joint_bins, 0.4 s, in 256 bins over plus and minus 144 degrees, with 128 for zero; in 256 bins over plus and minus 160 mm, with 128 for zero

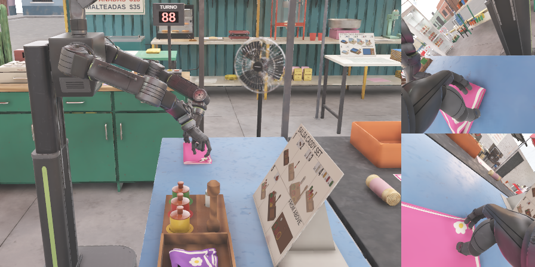R joints 73 20 -110 88 38 -75 114, 539 -81 28, -3 2 -100, 89 -46 -4, 39, tips 12 13 104, 20 65 105, 5 65 105, -8 34 56, -17 33 50. L joints 62 29 -86 65 109 -70 -94, 499 116 27, 2 3 -100, 49 87 3, 40, tips 12 -13 105, 20 -66 106, 5 -65 105, -8 -34 55, -18 -33 50. Torso joints 820. Base. Camera 466 -1809 670, 4 95 -31, 100 -4 0

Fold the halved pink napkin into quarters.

128 127 126 126 128 129 129 124 128 128 128 128 128 128 128 128 128 128 128 128 128 128 128 127 127 128 126 128 128 127 128 128 128 128 128 128 128 128 128 128 128 128 128 128 128 128 127 128 128 128
